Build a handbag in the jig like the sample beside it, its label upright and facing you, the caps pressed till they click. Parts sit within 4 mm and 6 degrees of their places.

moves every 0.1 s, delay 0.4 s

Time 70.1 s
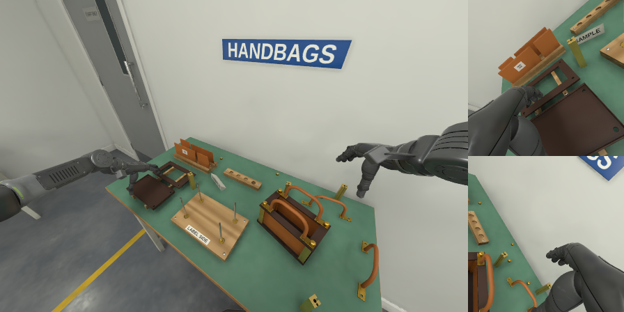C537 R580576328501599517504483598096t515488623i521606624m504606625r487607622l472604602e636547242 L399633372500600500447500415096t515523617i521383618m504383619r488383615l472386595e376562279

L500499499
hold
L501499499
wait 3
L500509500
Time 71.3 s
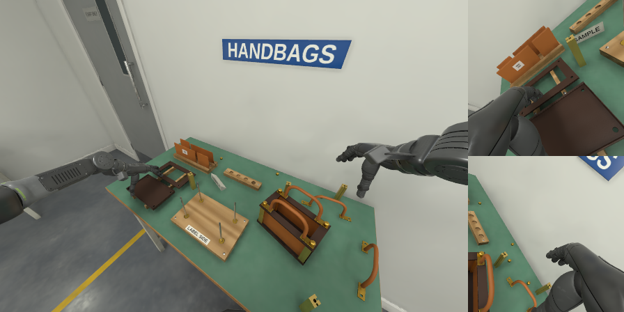C537 R580576328501598517504483598096t515488623i521606624m504606625r487607622l472604602e636547242 L399635372500600500447500415096t515523617i521383618m504383619r488383615l472386595e377563279

hold
Lt500497501i500506503m500503502r500503502l500503502
Lt500495503i500508505m500505504r500505503l500505504
Li500507504m500506503r500505503l500505503
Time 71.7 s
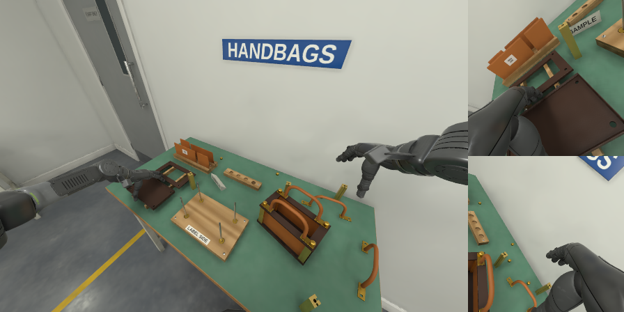C537 R580576328501599517504483598096t515488623i521606624m504606625r487607622l472604602e636547242 L399644372500600500446500416096t515523617i521383618m504383619r488383615l472386595e379568281

Li500502501m500506503r500505503l500505503
Lt501502498i500502500m500506502r500504503l500505503
Lm500505502r500505503l500504503
Lm500505501r500506502
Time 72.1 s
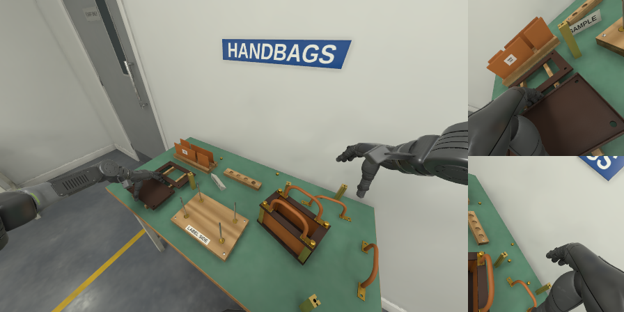C537 R580576328501598517504483598096t515488623i521606624m504606625r487607622l472604602e636547242 L399644372500600500446500416096t515520619i521388621m504388623r488387618l472391599e379568281

Lt499493503i500506503m500499500r500507501l500503502
Lt499487505i500509503m500501500r500504500
Lt499482506i500511504m500503500r500502501l500502501
Li500512504r500504501
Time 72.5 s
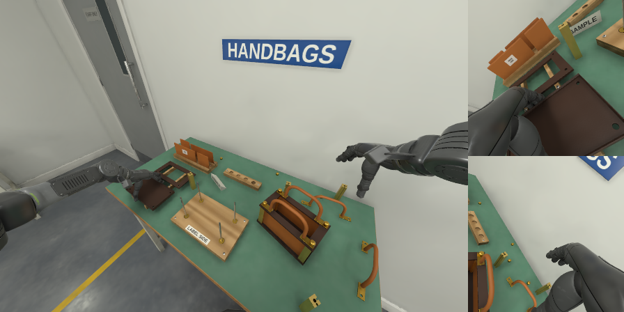C537 R580576328501598517504483598096t515488623i521606624m504606625r487607622l472604602e636547242 L399643372501600500446501416096t516523617i521391623m504393625r488393622l472396602e378568281

Lt498486504m500505501r500502501
Lt498487503i500514505m500506501r500504501
hold
hold
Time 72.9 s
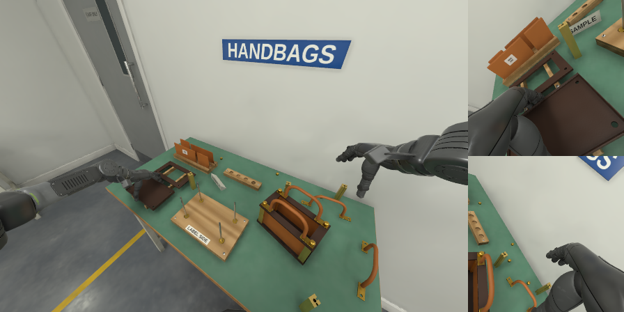C537 R580576328501598517504483598096t515488623i521606624m504606625r487607622l472604602e636547242 L399643372500600500446500416096t516519620i521390622m504391624r488392621l472399604e378568281

L501488500
L501474500e494486495
L500454501e492477494
L501442499t497488503e492473493
L505435497
L512438494
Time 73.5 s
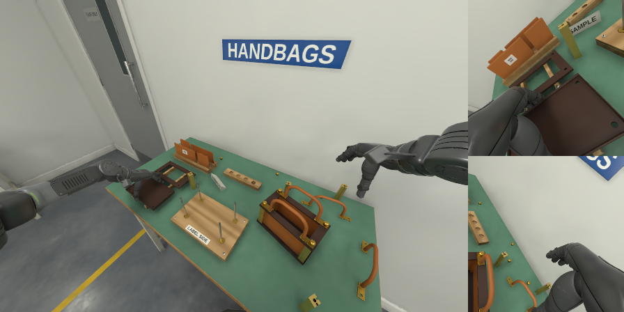C537 R580576328501598517504483598096t515488623i521606624m504606625r487607622l472604602e636547242 L399643371500600499446499416096t516519620i521390623m504392624r488392621l472399604e378567281

L526450487
L540463481
L552477475
L556485473e497489495
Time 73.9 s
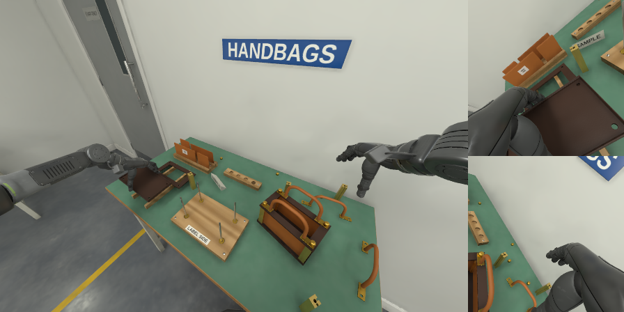C537 R580576328501598517504483598096t515488623i521606624m504606625r487607622l472604602e636547242 L400624371500600500446500416096t515519620i521391623m504392624r488392621l472399604e375558278

L557490472
L558491472
L558491473
L558491473t497488502i499512504r501505501
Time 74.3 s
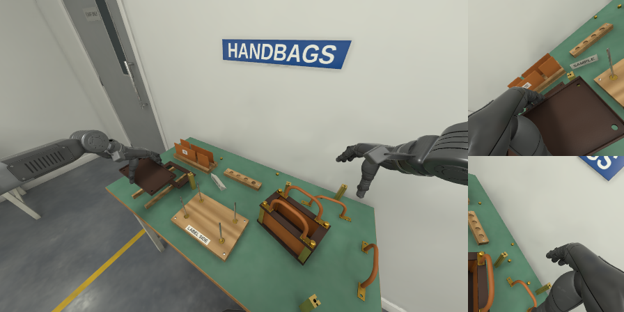C537 R580576328501599517504483598096t515488623i521606624m504606625r487607622l472604602e636547242 L416608364500600500446500416096t515519620i521391623m504392624r488392621l472399604e372551273

L557491473e512489516
L557491473
L557491472
L556493472
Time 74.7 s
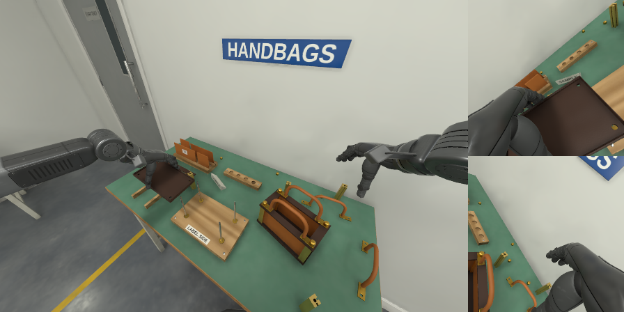C537 R580575328501598517504483598096t515488623i521606624m504606625r487607622l472604602e636547242 L437604354500600500446500416096t515519620i521391623m504392624r488392621l472399604e374548275

L553500474
L548509477e525497528
L531519485e519503521
L512523493e509509510
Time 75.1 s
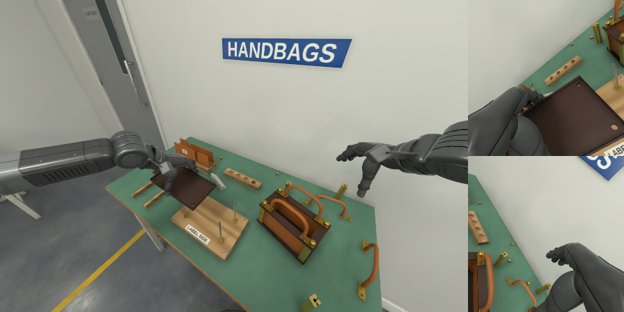C538 R580575328501599517504483598096t515488623i521606624m504606625r487607622l472604602e636547242 L456601345500600500446500416096t515519620i521391623m504392624r488392621l472399604e378545281

L501518498e502507503
Le501503501
hold
Lt497490502r500505502
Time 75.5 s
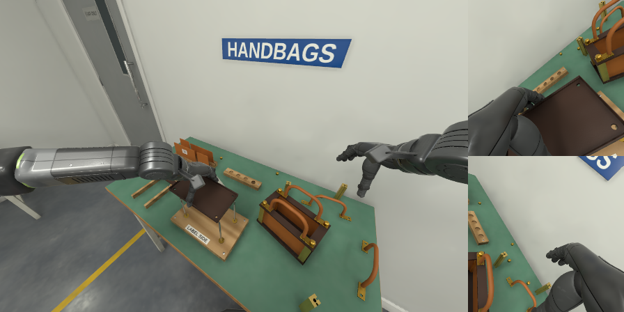C538 R580575328500598517504483598096t515488623i521606624m504606625r487607622l472604602e635547242 L475605336500600500446500416096t515519620i521391623m504392624r488392621l472399604e387545291

hold
hold
Lm501505501r500507502
L498499501
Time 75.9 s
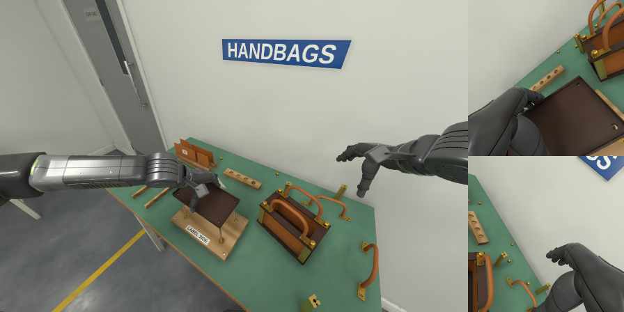C537 R580576328501598517504483598096t515488623i521606624m504606625r487607622l472604602e636547242 L475610336500600500446500416096t515519620i521391623m504392624r488392621l472399604e387546292

hold
hold
hold
L500501501499500498500
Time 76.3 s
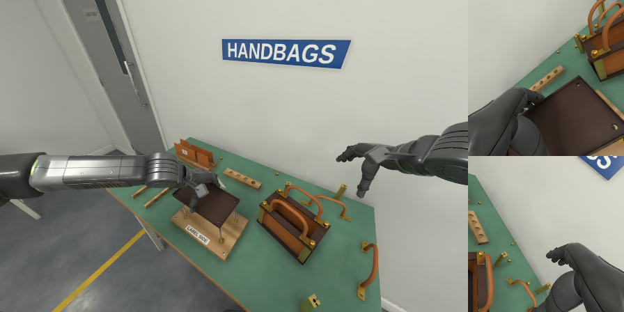C537 R580576328501599517504483598096t515488623i521606624m504606625r487607622l472604602e636547242 L475610336500600500446500416096t515519619i521391623m504392624r488393621l472399604e387546292

L500504502498500496500
L500506502499500496500
L499506501
L499507500500500499500
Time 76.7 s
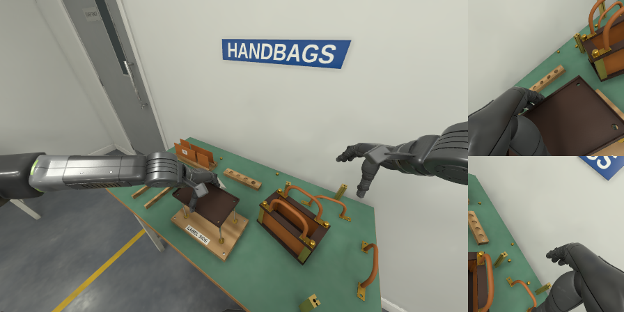C537 R580576328501598517504483598096t515488623i521606624m504606625r487607622l472604602e636547242 L475610337500600500446500416096t515520619i521391623m504392624r488393621l472399604e387546292

L500506499
L500504499
hold
hold
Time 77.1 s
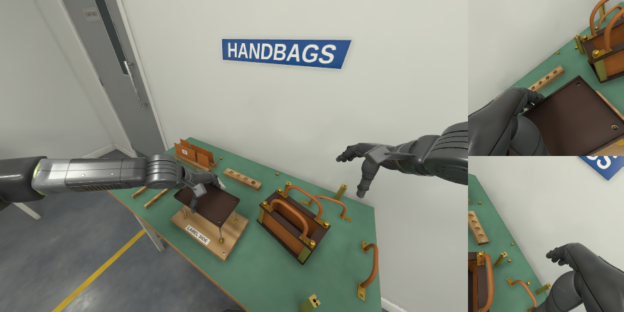C537 R580576328501598517504483598096t515488623i521606624m504606625r487607622l472604602e636547242 L475612337504600499446501416096t515520619i521391623m504392624r488393621l472399604e386548291

hold
hold
L499499500
L499506500
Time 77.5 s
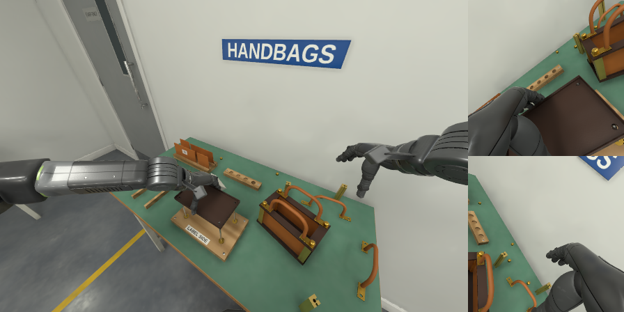C537 R580576328501598517504483598096t515488623i521606624m504606625r487607622l472604602e636547242 L475614337505600498446501416096t515520619i521391623m504392624r488393621l472399604e386549291

L499519500
L499534499
L500543500t498490503i500511504m500505501r501508502
L499548500
L499547499e507524505
L499540499
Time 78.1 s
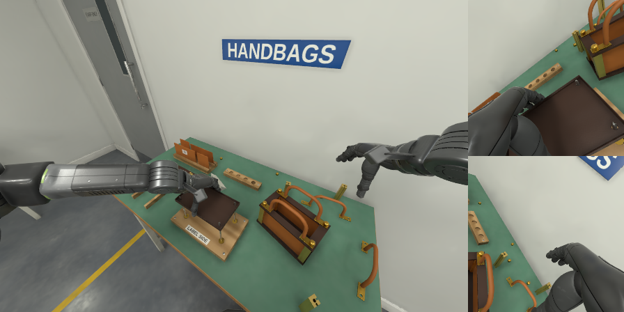C537 R580576328501598517504483598096t515488623i521606624m504606625r487607622l472604602e636547242 L475620337504600498446501416096t515520619i521391623m504392624r488393621l472399604e387553292

L500529499
L500517500t499495501i500505502m500502500r500503501
Lt500500499i500499500m500501500r500501500
Lt500501499m500499499r500499499l500499499
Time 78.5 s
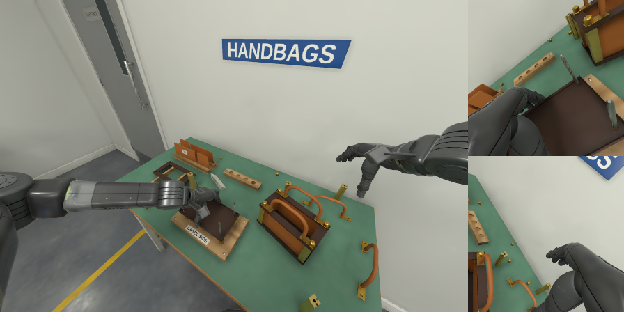C538 R580576328501599517504483598096t515488623i521606624m504606625r487607622l472604602e636547242 L475638337504600498446501416096t515520619i521392623m504393625r488394622l472399604e389562294

Lt500501499i500498499m500498499r500498499l500498499
Lt500501499i500497498m500497498r500497499l500497498
Lt500502499i500496498m500497499r500497499l500497498
Lt500505496i500487491m500491494r500490494l500490493
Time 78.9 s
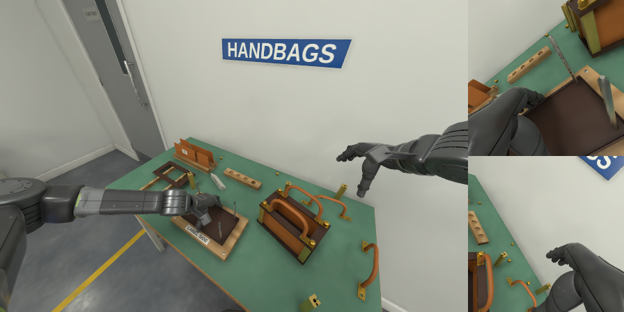C538 R580576328500598517504483598096t515488623i521606624m504606625r487607622l472604602e636547242 L475643337504600498446501416096t515522618i521391623m504393625r488393622l472399604e390565294

Lt498504496i500485489m500491494r500491494l500490493
Lt500500499i500493494r500493495l500492494
Li500500499l500496497
Li500503502
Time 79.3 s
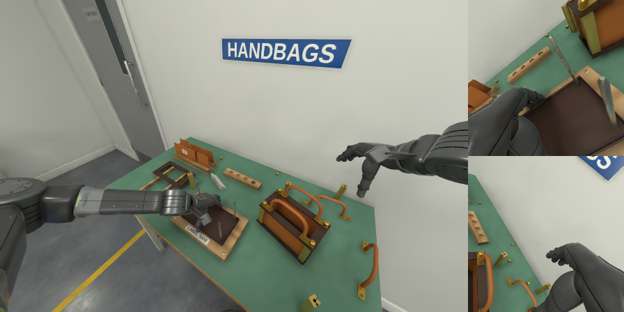C537 R580576328500598517504483598096t515488623i521606624m504606625r487607622l472604602e636547242 L475642337504600498446501416096t515525617i521390622m504389623r488389620l472395601e390565294

Ll500499499
hold
hold
L499492499
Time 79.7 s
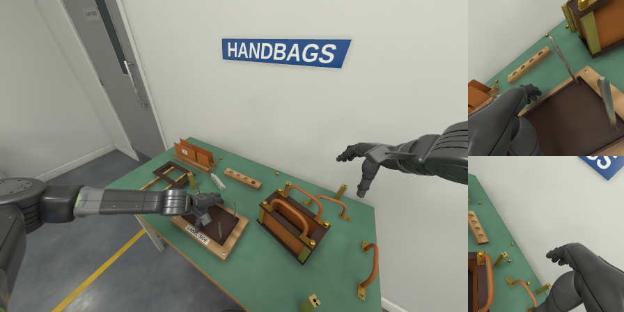C537 R580576328501598517504483598096t515488623i521606624m504606625r487607622l472604602e636547242 L475642337504600498446501416096t515526615i521380615m504381617r488381614l472384594e390565294

L499486499
L499487500
hold
hold
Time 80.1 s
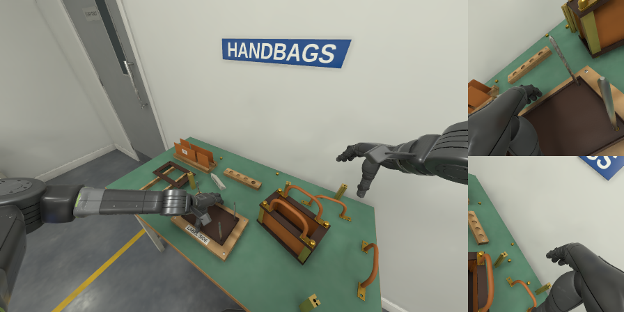C538 R580576328501598517504483598096t515488623i521606624m504606625r487607622l472604602e636547242 L475642337504600498446501416096t515526615i521381616m504381617r488381614l472386595e389565294

hold
Lt500499501i500501501
Lt500497503i501503504m500502502r500508503l499499499
Lt501493505i502508506m501506505r500543502l501519510
Lt500490506i502512507m502510507r501572478l504554506
Lt502490505m502510506r502563453l507570478
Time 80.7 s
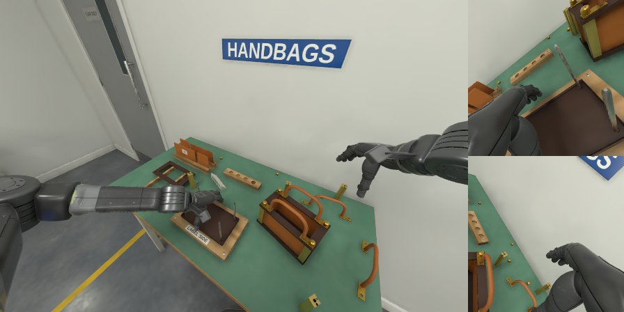C537 R580576328501598517504483598096t515488623i521606624m504606625r487607622l472604602e636547242 L475639337504600498446501416096t515525615i521381616m504381617r488381614l472386595e389563294

Lt500493503i501505502m501507503r502531456l504548456
Lr501506476l503518464
hold
Lr500499497l501500497
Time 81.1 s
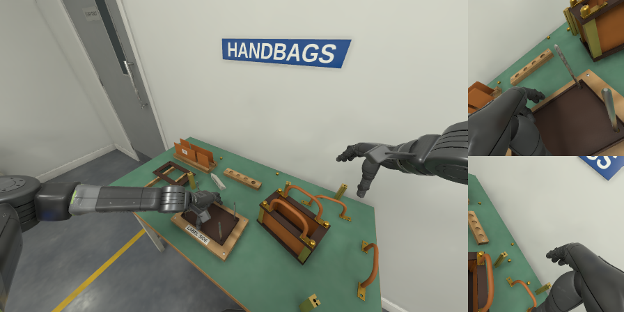C537 R580576328500598517504483598096t515488623i521606624m504606625r487607622l472604602e636547242 L475639337504600498446501416096t515517621i523391623m506389623r488444603l475429606e389563294

L500493499t499495501i500510501m500506500r500500498l500499496
L500481499t499489501i500515501m500512500
L499466500t500489501i500514501m500513501
L498454500t500488500i500512500m500513500e494473496
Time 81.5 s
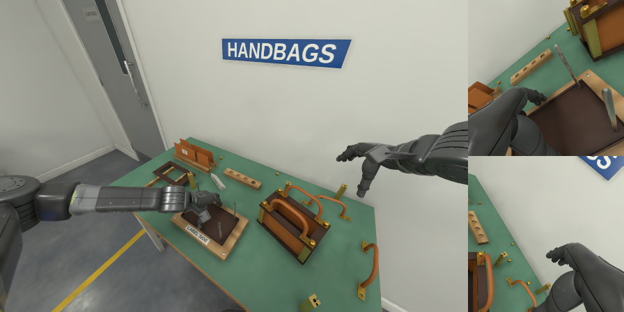C537 R580576328500598517504483598096t515488623i521606624m504606625r487607622l472604602e636547242 L475639337504600498446501416096t516512623i524394624m506393625r490460568l479462563e389563294

L496448505500501500500t500488500i500512500m500512500e494467495
L491449514500503500500t500488500i500511500m500512500
L483462527500506501500t500488500i500511500m500512500
L476480538500509501500t500489500i500505500m500511500
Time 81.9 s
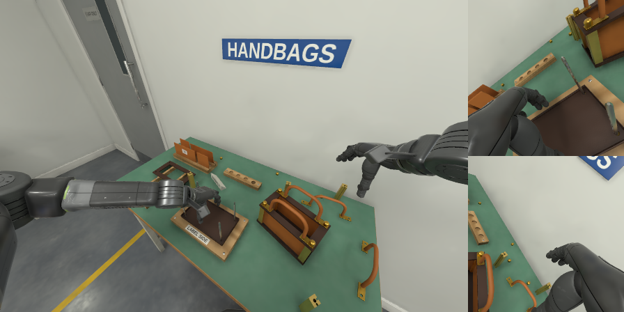C538 R580576328501599517504483598096t515488623i521606624m504606625r487607622l472604602e636547242 L475628337505600498446501416074t515499624i524412626m506408625r490460566l478461560e387558293

L471496546501510501500t500491500i500505500m500505500
L469505549501511501500t500497500m500504500
L469508549501511502500t500501500i500501500m500501500
L469508549501511502500t500496499i500503499m500504499r500500499l501500499
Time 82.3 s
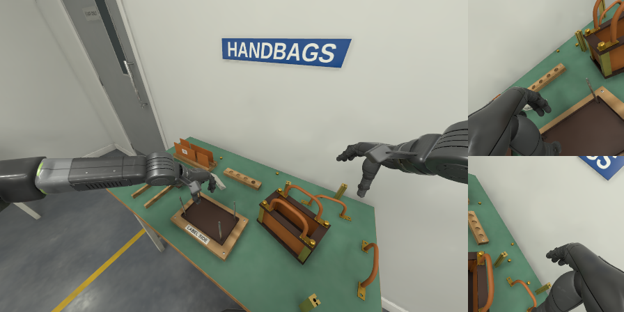C538 R580575328500598517504483598096t515488623i521606624m504606625r487607622l472604602e636547242 L469613346503600498440501420044t515484624i524425625m506424625r490460566l478461560e385548291

L470508547501510501500t500498500i500500499m500501500r501500500l501500500
L472507544501510501500t500495500i500502500m500502500r500500499
L476506537502509501500t500501500i500499500m500499500r500500501
L482504527502507501500t500501500i500499501e515510512
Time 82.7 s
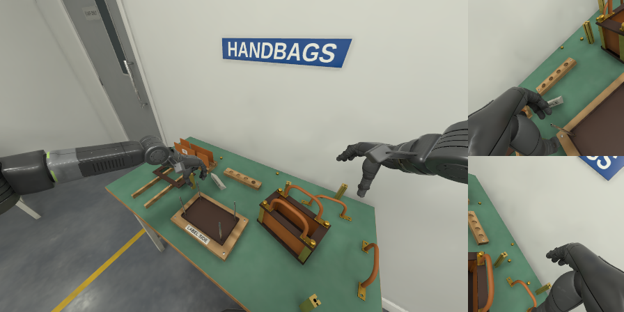C538 R580575328501598517504483598096t515488623i521606624m504606625r487607622l472604602e636547242 L459615362502600499431500428038t515481624i524428625m506427625r490460566l478461560e387550292

L488502517501504501500e511505508
Le506500504
Lr500500499
hold
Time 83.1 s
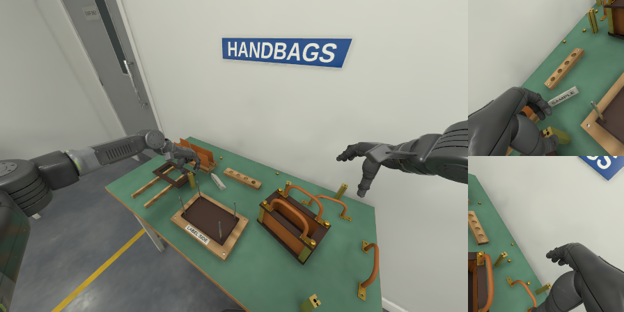C538 R580575328501599517504483598096t515488623i521606624m504606625r487607622l472604602e636547242 L449618379501600499422500437035t515478624i524428625m506428625r490460566l479461560e394558298

hold
L499507500
L500514500501499500500
L500521499500498500500
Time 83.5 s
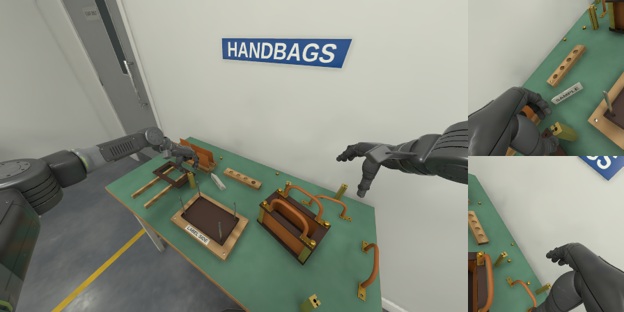C538 R580575328501598517504483598096t515488623i521606624m504606625r487607622l472604602e636547242 L447619381500600499421500438035t515478624i524428626m506428625r490460566l479461560e395558299

L500520499500497500500
L499520499
L499516499501498500500
L500510499
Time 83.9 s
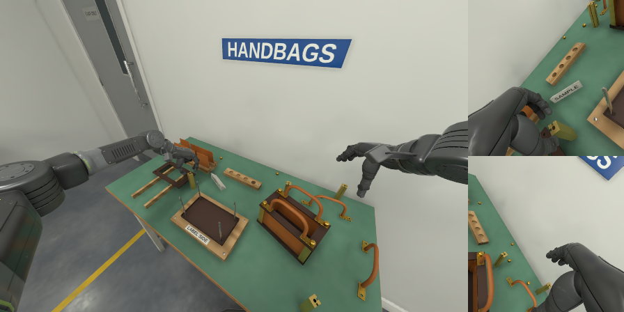C538 R580576328501599517504483598096t515488623i521606624m504606625r487607622l472604602e636547242 L447623381500600500422500438036t515478624i524428626m506428625r490460566l479461560e396560299

hold
hold
L499499499t500497500i500504499m500502500
Lt500495500i500506499m500504500
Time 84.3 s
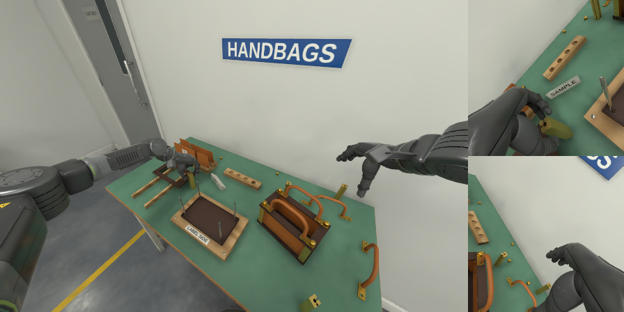C538 R580576328501599517504483598096t515488623i521606624m504606625r487607622l472604602e636547242 L447630381500600500424500435036t515478624i524428626m506428625r490460566l479461560e396563299

Li500505500m500504500
Lt500496500i500504500m500504500
Lt500496500i500504500m500504500
Lt500496500i500505500m500504500
Lt500496500m500504500
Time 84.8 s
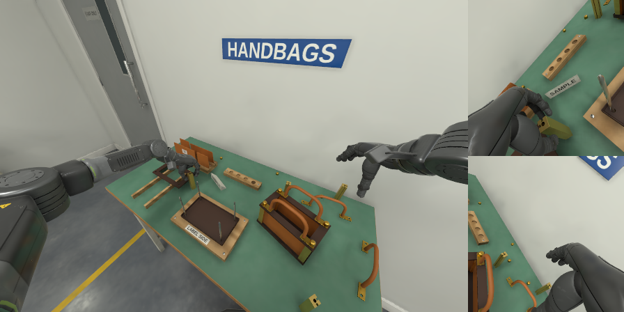C538 R580576328501599517504483598096t515488623i521606624m504606625r487607622l472604602e636547242 L447630381500600500424500435030t515476624i524431625m506430625r490460566l479461560e396564299

Lt500496500i500504500m500504500
Lt500501500i500499500m500504500
Lt500498500i500501500m500501500
Lt501492498i499504499m500501499r500500499l500500499
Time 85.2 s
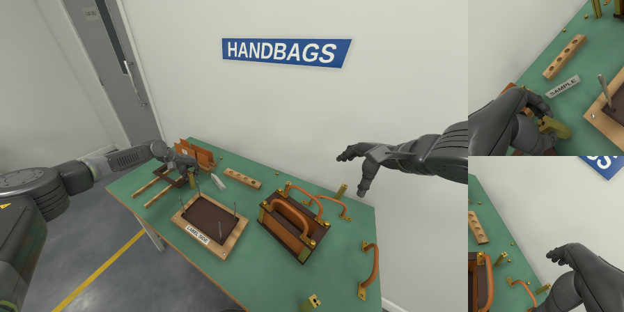C538 R580576328501599517504483598096t515488623i521606624m504606625r487607622l472604602e636547242 L447630381500600500424500435019t515471624i524437625m506436625r490460566l479461560e396564299

Lt501486496i499506498m500503498r500500497l500500497
Lt501486496i499506498m500505498
Li499507498m500506498r500500497l501500497
Lr500500497
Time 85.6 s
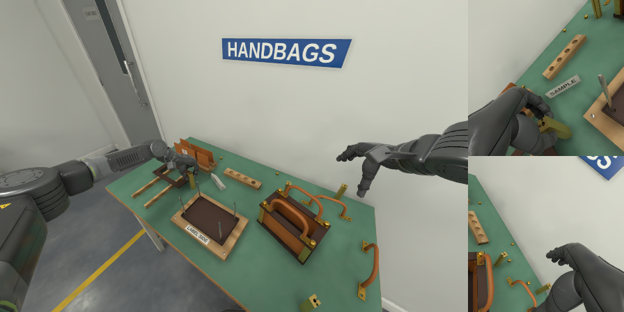C538 R580576328501599517504483598096t515488623i521606624m504606625r487607622l472604602e636547242 L447630381500600500424500435018t515471625i524438626m506438625r490460566l479461560e396563299

Lr500500497l501499498
Lr500500497l500500498
hold
Lr500499497l500500498
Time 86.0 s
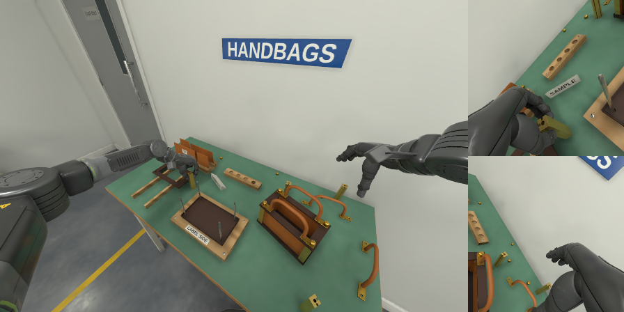C538 R580576328501599517504483598096t515488623i521606624m504606625r487607622l472604602e636547242 L447630381500600500424500435015t515469624i524438625m506438625r490460562l479461556e396564299

hold
L500499498
Lr499499499l500499499
hold
hold
